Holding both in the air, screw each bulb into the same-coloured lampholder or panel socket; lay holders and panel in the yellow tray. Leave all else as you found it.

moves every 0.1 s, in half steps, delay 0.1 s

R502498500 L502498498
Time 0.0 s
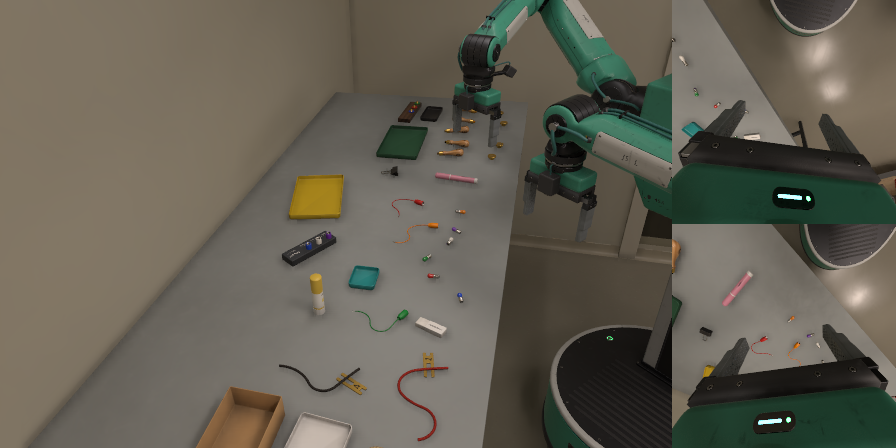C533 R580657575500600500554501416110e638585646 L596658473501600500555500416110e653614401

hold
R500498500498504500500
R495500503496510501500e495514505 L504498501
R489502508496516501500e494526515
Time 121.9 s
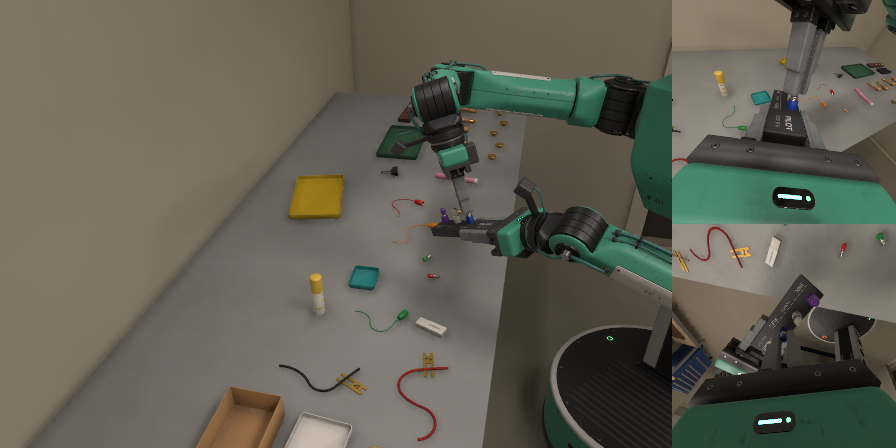C533 R554648478525592469518527595009e565623580 L556656472439537570575499566043e666656385

R504498501529606464500e503480496
R502498498529606464500
R504498499529608464500
R504498499529606464500e505478497
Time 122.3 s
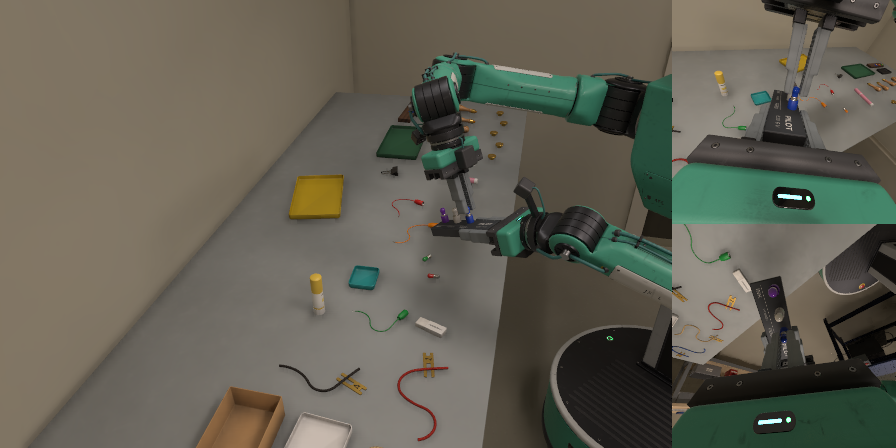C533 R554648478525592469578500563009e566619581 L556656472439537570575499566043e666656385

R504498501529606464500
R504496501529606466500
R502498498529606466500e505476497
R502498498529606464500
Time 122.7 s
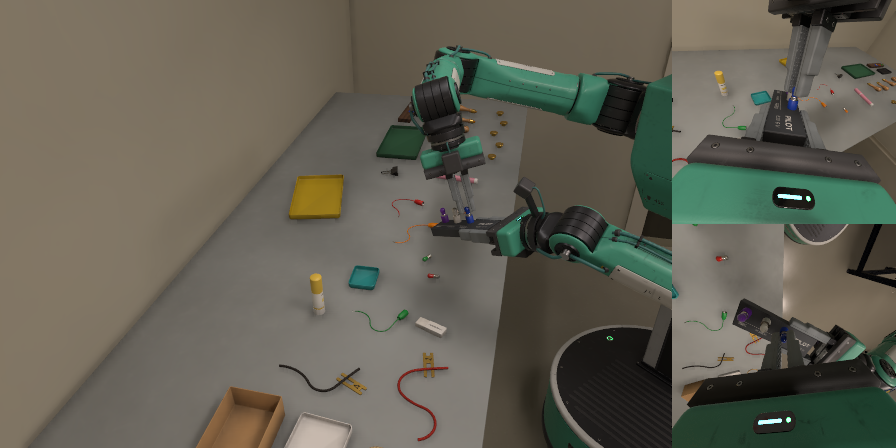C533 R555648478525592469592468479009e567615582 L556656472439537570575499566043e666656385

R502498498529608464500
R504498501529608464500e507476497
R502498500529608466500
R502498500529608466500
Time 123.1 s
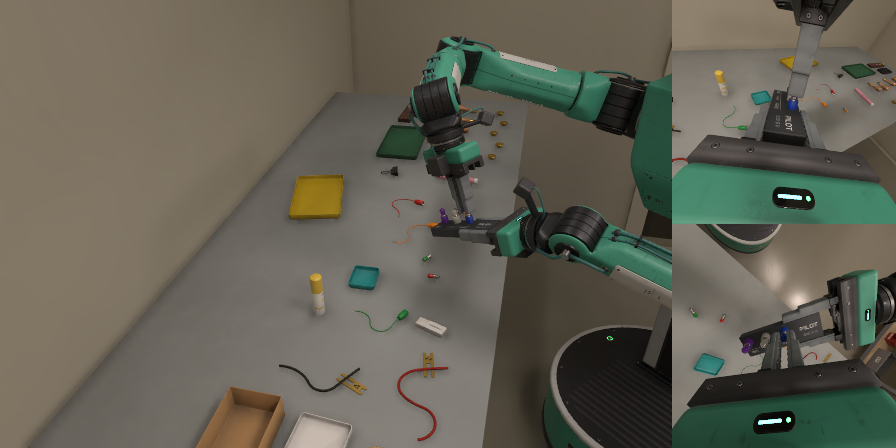C533 R555648478525592470548461422009e569610582 L556656472439537570575499566043e666656385

R502498500529608466500e509474495
R502498500529608466500
R502498500529608466500e509470493
R502498500529608466500
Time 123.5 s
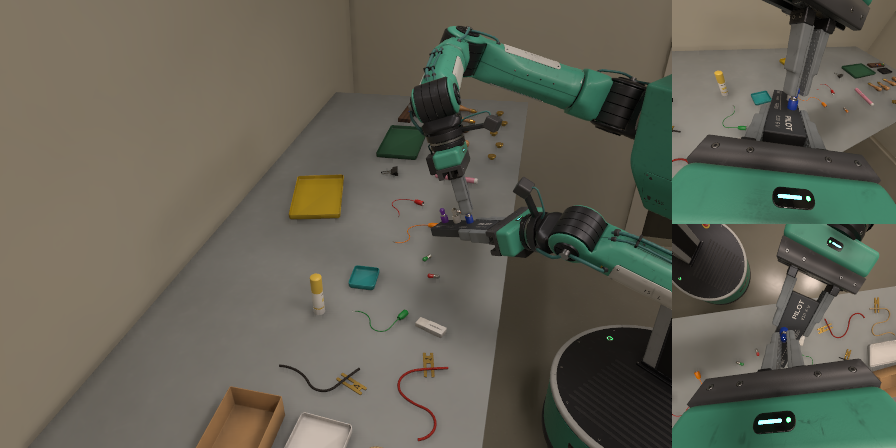C533 R555648478525592470459482411009e571604582 L556656472439537570575499566043e666656385

R502498500529608466500e511468492
R502498500529608466500
R502498500529608466500
R502498500529600470500e512470488
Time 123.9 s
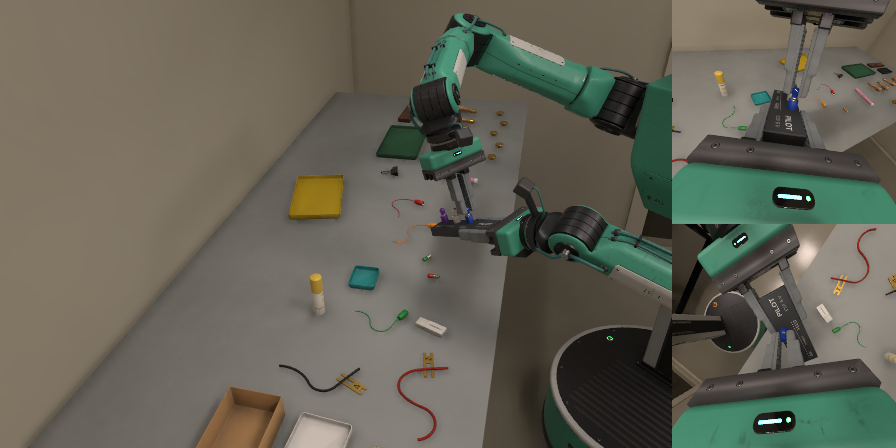C533 R555648477526592469407515466009e573597582 L556656472439537570575500566043e666656385

R502498500519564480500
R502498500507524493500
hold
hold
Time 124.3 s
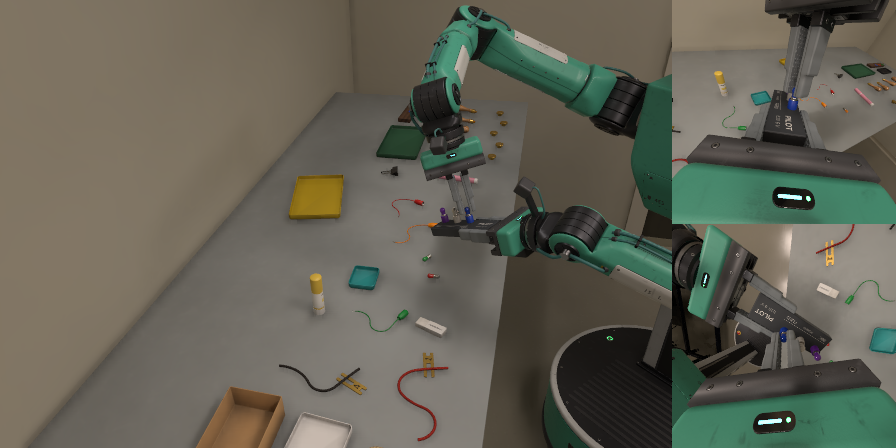C533 R555648477526592469404529505009e575593581 L556656472439537570575499566043e666656385

R502498502500498502510
R502498500497488506500
R504498501487452518500e492514497
R504498499478414529500
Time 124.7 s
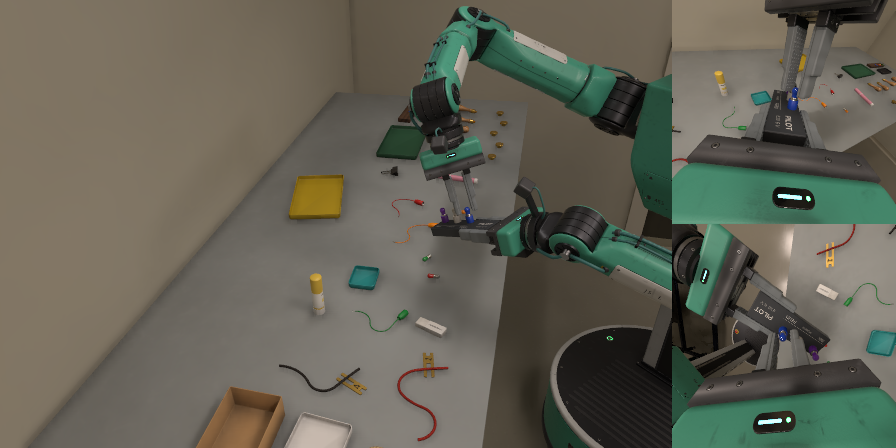C533 R555648478525592469403526498019e575593581 L556656472439537570575499566043e666656385

R504498499471396534500e484534498
R502498498471390536500
R504498501471392536500e486532498
R504498501471392534500
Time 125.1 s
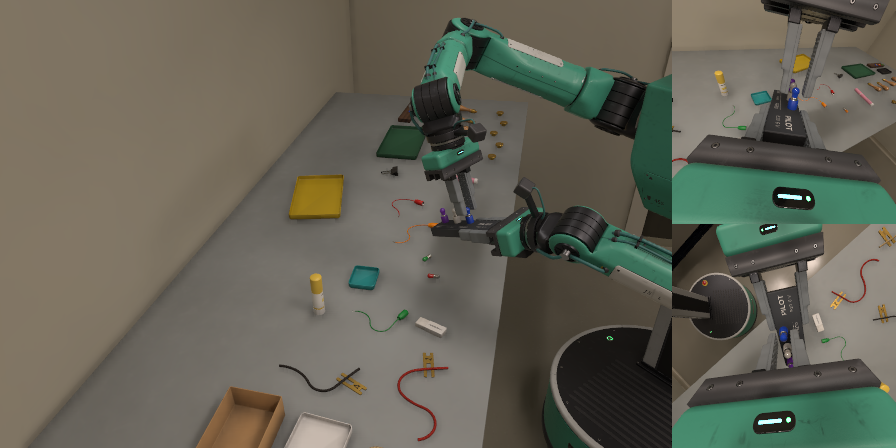C533 R555648477525592469423500437019e572599582 L556656472439537570575499566043e666656385

R504498499471392534500e487530494
R502498498471392536500
R504498499471392536500
R504498501471390536500e491528495
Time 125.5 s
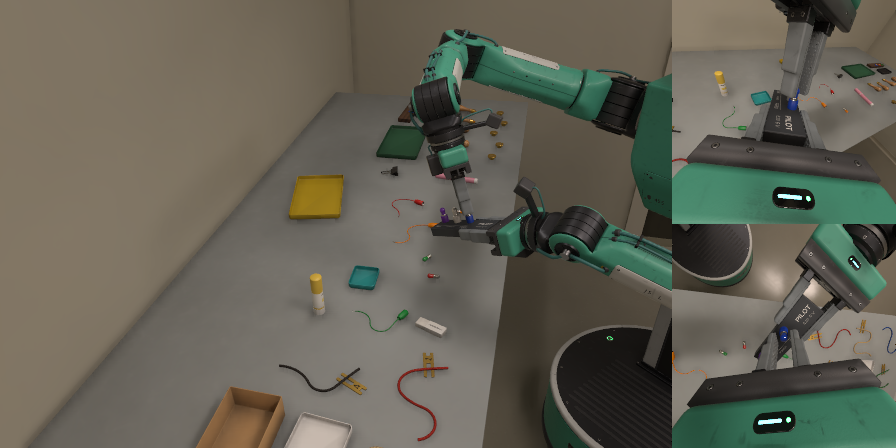C533 R555648477525592469493470405019e570606582 L556656472439537570575499566043e666656385

R502498500471392536500
R502498500471392536500e491524491
R504498499471390536500
R504498499471392536500e491524491
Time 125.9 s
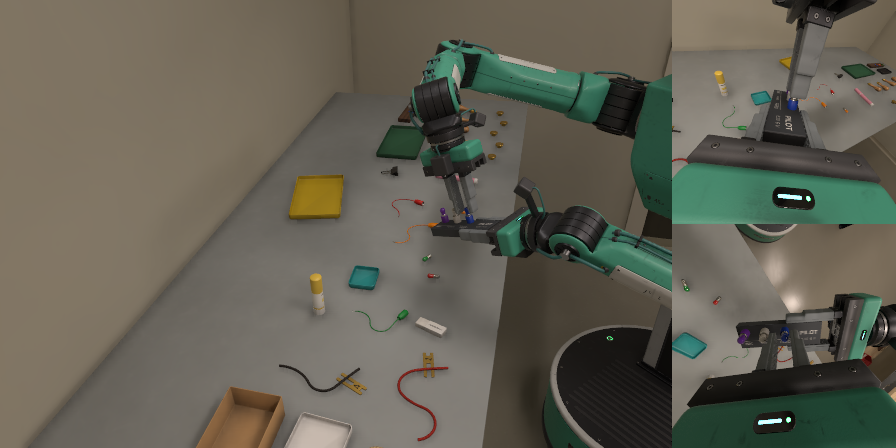C533 R554648478525592469576462447019e568611582 L556656472439537570575499566043e666656385

R504498499471392534500
R504498499471392536500e493522491
R504498499471392536500
R504496501471394536500
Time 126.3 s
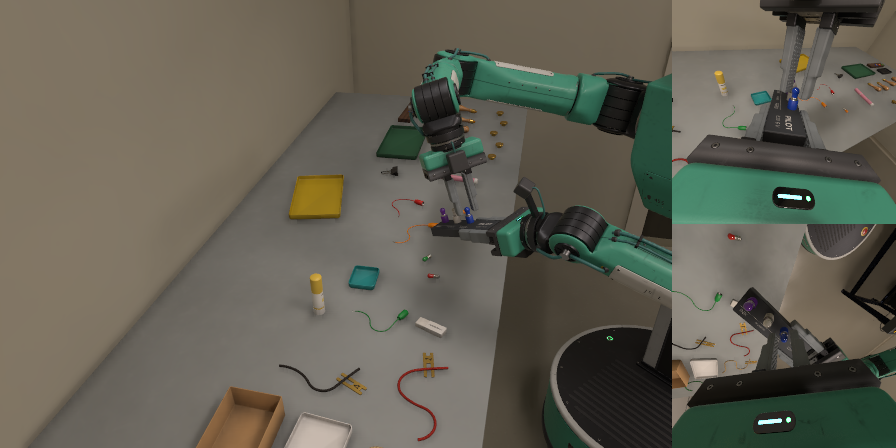C533 R555648477525592469595483525019e567617582 L556656472439537570575499566043e666656385

R504498501471392536500e494518487
R502500500471392536500
R502496498471392536500
R504498499471392536500e495522491
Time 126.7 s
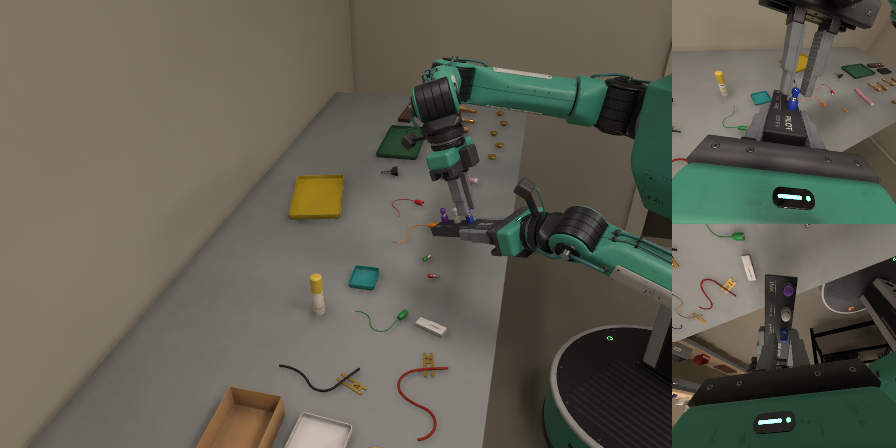C533 R555648478525592469549516586019e566621581 L556656472439537570575499566043e666656385

R504498499471392536500
R504498501473400533500
R502498500483436522500e497510492
R502498498493476509500
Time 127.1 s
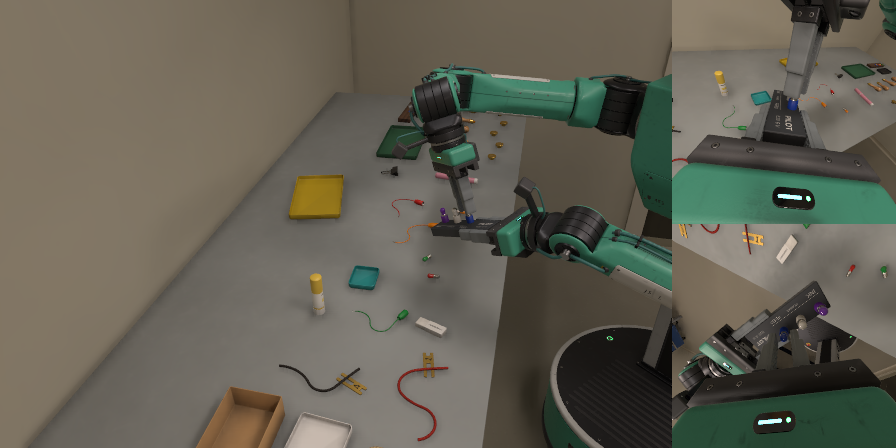C533 R555648478525592469474537589019e565626580 L556656472439537570575499566043e666656385

hold
hold
R502498500502504498487
R502498500505512497500
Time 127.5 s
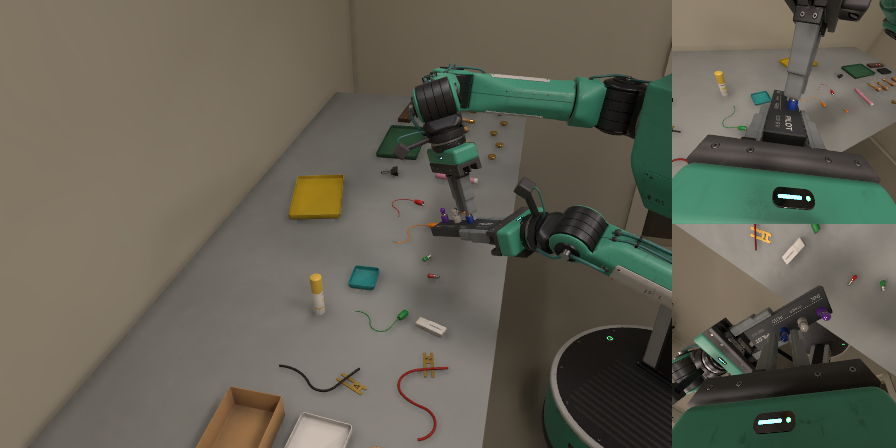C533 R555648477525592469470538588019e565625580 L556656472439537570575499566043e666656385

R504498501512546486500
R504498501522582473500e502486500
R504498501527602465500
R504498499529604466497
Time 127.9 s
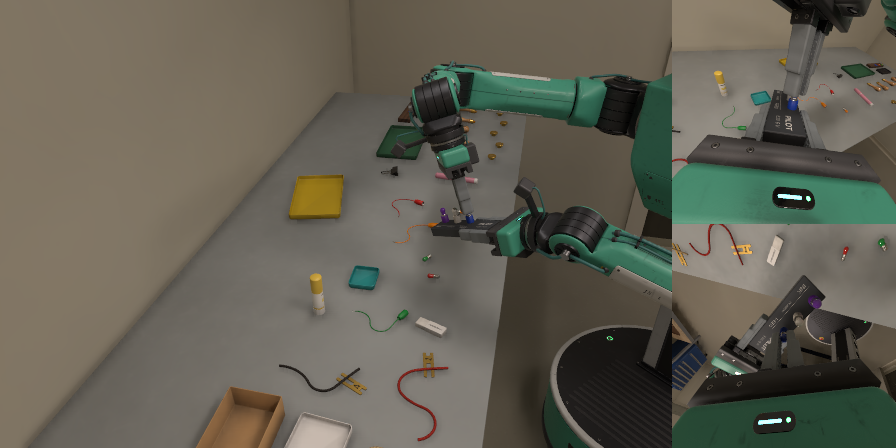C533 R555648478525592469503531595009e565624580 L556656472439537570575499566043e666656385

R504498499529604466497e503480496
R504498499529604466497
R504498501529604466497e504480501
R504498501529606466497
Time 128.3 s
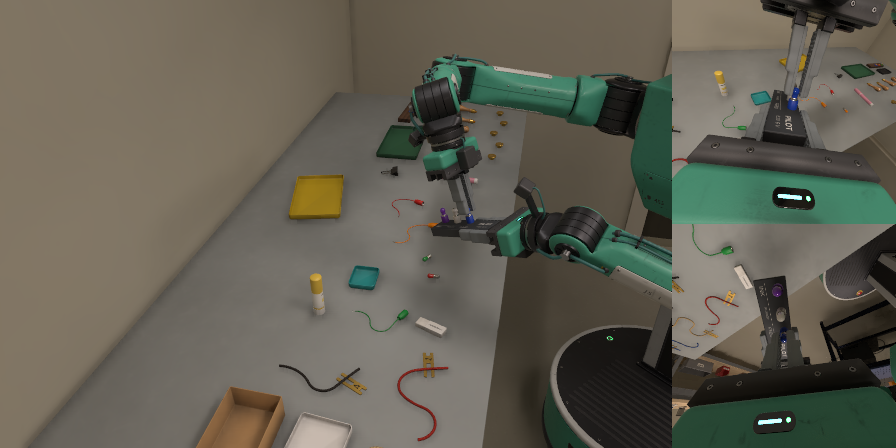C533 R555649477525592469579499561009e566620581 L556656472439537570575499566043e666656385

R502498500529604466500e504478499
R502498498529604466497
R502498498529604466497e505478497
R504498499529604466497
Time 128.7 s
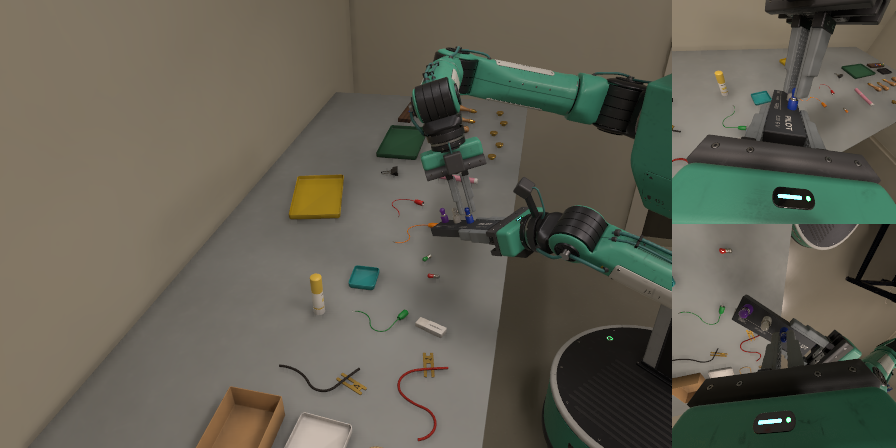C533 R555649477525592469595470487009e567615582 L556656472439537570575499566043e666656385

R504498501527604465497e505480497
R502498500527604465497
R502498500527604465500e507476497
R502498500529604466500
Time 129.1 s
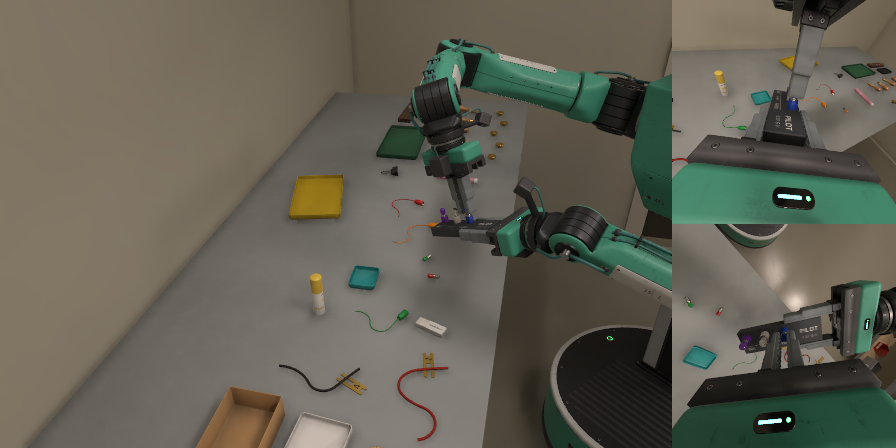C533 R555649478525592469549461422009e568611582 L556656472439537570575499566043e666656385

R504498501529604466500e509470495
R502498500529604468500
R502496500529604468500
R502498500527604467500e507476493
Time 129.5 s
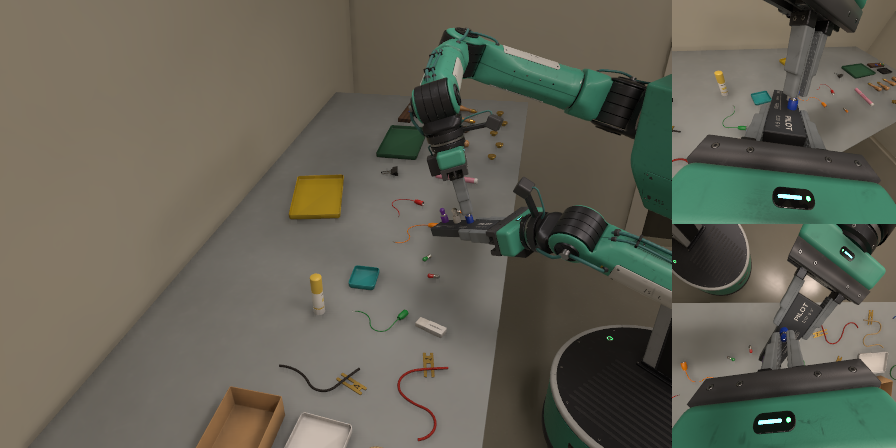C533 R555649477525592470481474405009e570605582 L556656472439537570575499566043e666656385

R502498500527606465500
R502498500527598469500
R502498500517562480500e507480491
R504498499507524493500
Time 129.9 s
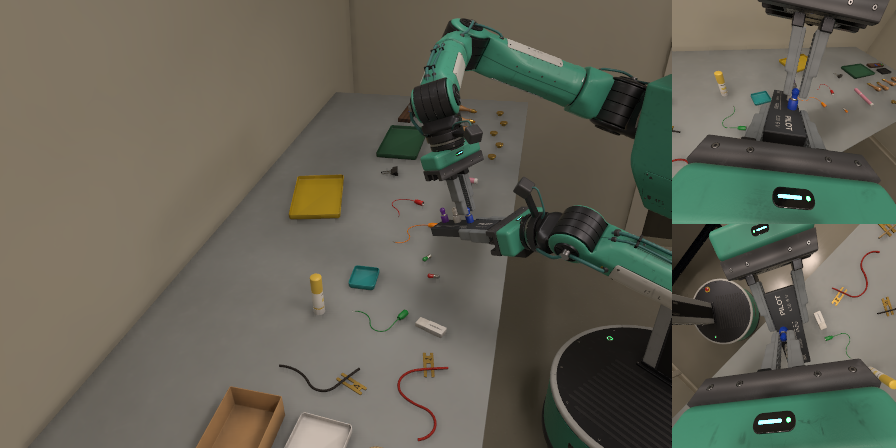C533 R555649478525592469416505447010e572600582 L556656472439537570575499566043e666656385

hold
hold
R502498500500500500513
hold
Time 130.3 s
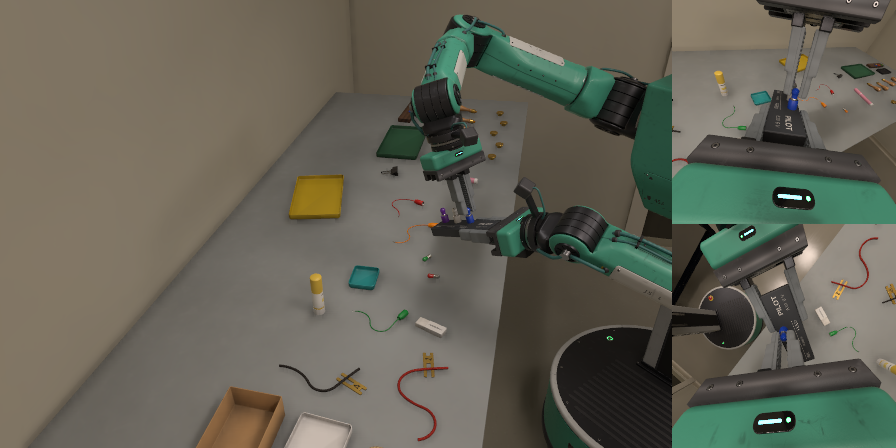C533 R555649477525592469413507451010e573598582 L556656472439537570575499566043e666656385

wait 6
R504498501
hold
hold
hold
R502490502
R499484504
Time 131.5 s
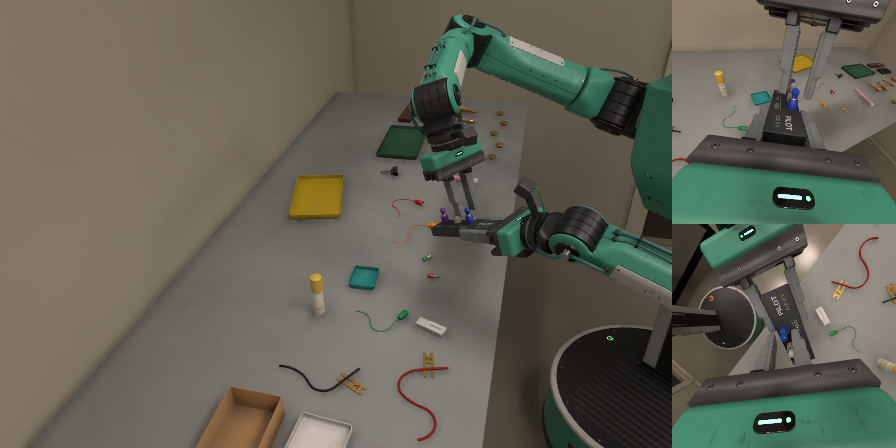C533 R555649478525592469413507451023e573598582 L556656472439537570575499566043e666656385

R497476508
R497472508
R497472508
R499480506
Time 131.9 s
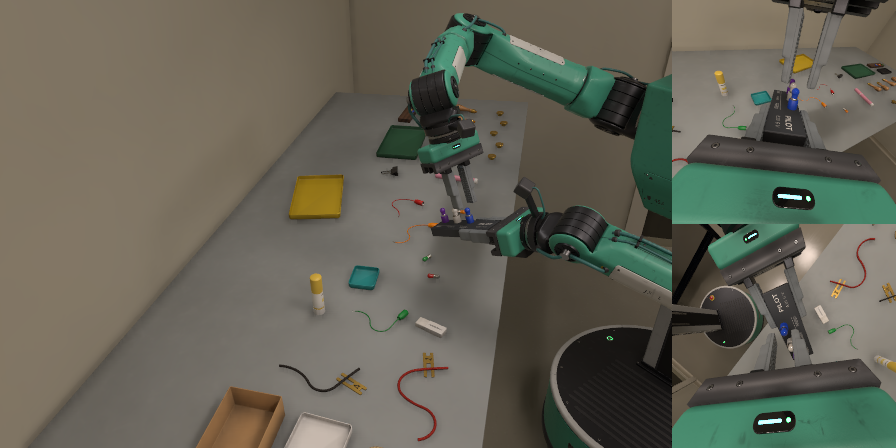C533 R554645479525592469413507451023e573597583 L556656472439537570575499566043e666656385

R500488502
hold
hold
R504500501
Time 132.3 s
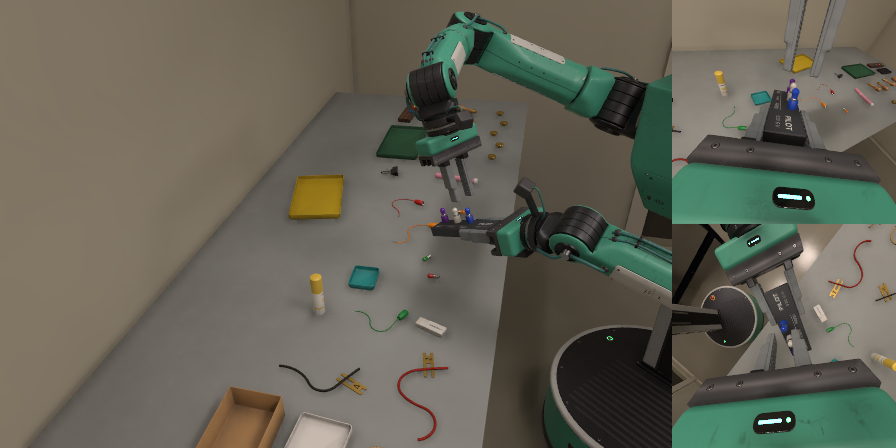C533 R553642480525592469413507451023e574596583 L556656472439537570575499566043e666656385

R504500501500500500537
R497504504498494502500
R491510505495488503500
R482518510495482505500
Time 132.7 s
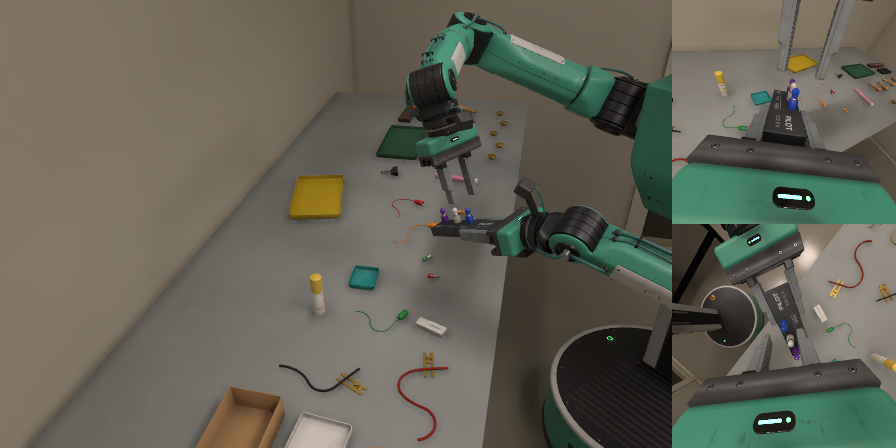C533 R553643480525592469414507449048e574597583 L556656472439537570575499566043e666656385

R480522511493476507500
R482520510493478507500
R487514506495484505500
R495506503
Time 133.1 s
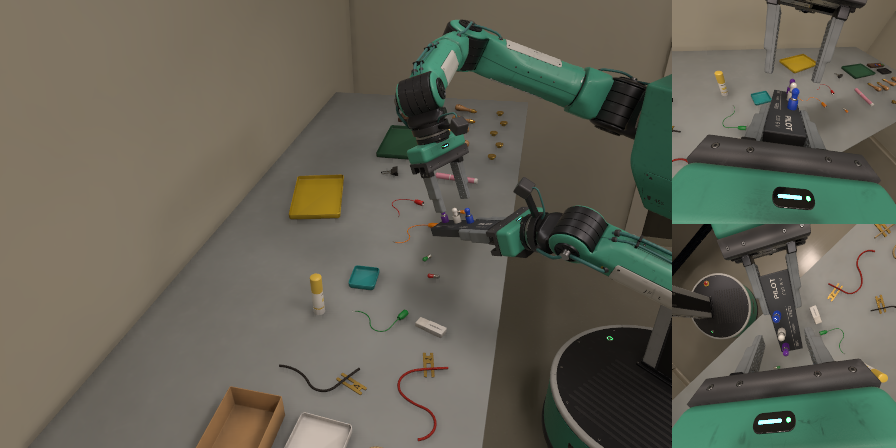C533 R548647482526591469422500437060e572601584 L556656472439537570575499566043e666656385

hold
hold
R505504497
R507514495
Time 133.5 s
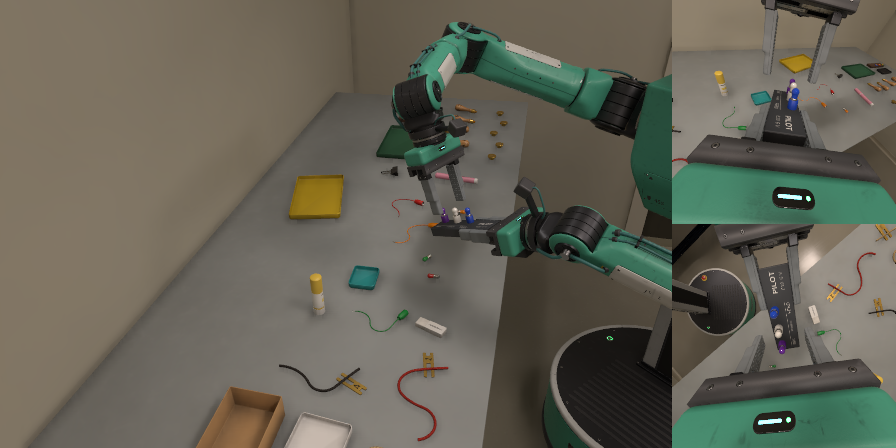C533 R547648482526591469424499435060e572602584 L556656472439537570575499566043e666656385

R510528489e495504489
R512538488500500502500
R514540486
R514536488
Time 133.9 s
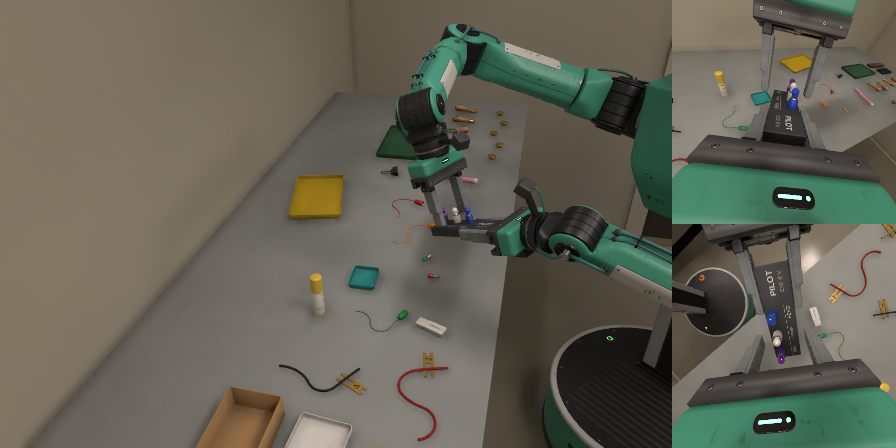C533 R549655480525592469424499435060e571603584 L556656472439537570575499566043e666656385

R509524491
R507514495
hold
hold
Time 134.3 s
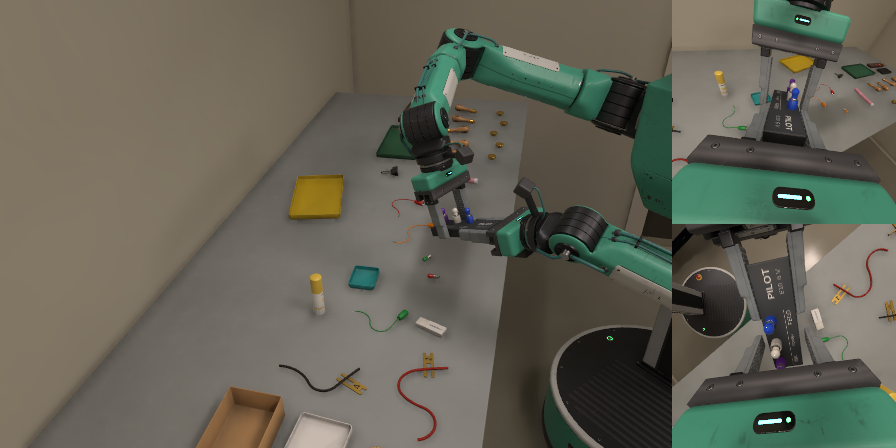C533 R550660479525592469424499434060e570605583 L556656472439537570575499566043e666656385

hold
R502498498502500500460
R502498498502500500460
R504498501500500500460
R504498501500500500490
